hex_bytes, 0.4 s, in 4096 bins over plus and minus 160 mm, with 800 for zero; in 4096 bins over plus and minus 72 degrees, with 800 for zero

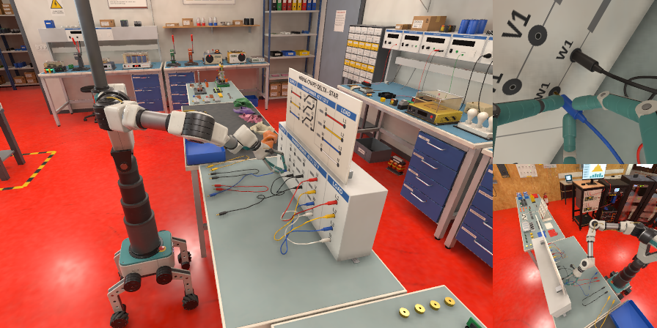R 174 713 1240, 64 75 15, -73 66 -16, 15, tips 0 -21 200, 10 -2 195, -9 -2 195. Base. Camera 1619, -1 48 88, 100 1 0

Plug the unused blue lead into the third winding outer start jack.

7FC7EA80C800800800E17800800800800800800800800800800800800
